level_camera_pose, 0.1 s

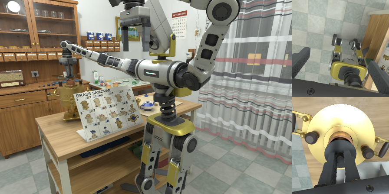R -567 175 1277, 0 100 0, 64 0 77, 15. L -37 -4 620, 0 100 0, -62 0 78, 110. Base. Camera 524, 0 27 96, 100 1 0
R358544569500600500564500577015 L491499405500600500438500578110 B500500500

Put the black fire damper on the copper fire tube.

R358546569500600500564501577000
